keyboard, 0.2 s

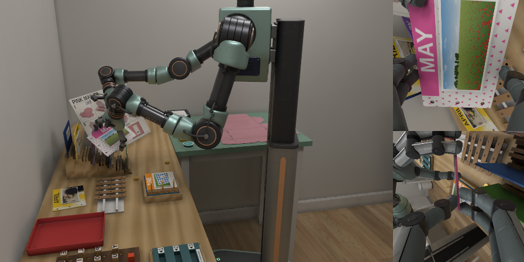R -326 443 1408, 27 60 -75, -34 79 51, 0, tips 0 -7 145, 12 7 146, -12 7 146. L -335 485 1322, -33 79 52, 74 56 -37, 107, tips 0 64 146, 12 -61 147, -12 -61 147. Base. Camera 668, 0 33 94, 100 1 0

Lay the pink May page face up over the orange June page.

R> thumb 0 -13 6 index 0 10 5 middle 0 11 4 L> x17 thumb 0 -5 0 index 0 4 0 middle 0 4 0
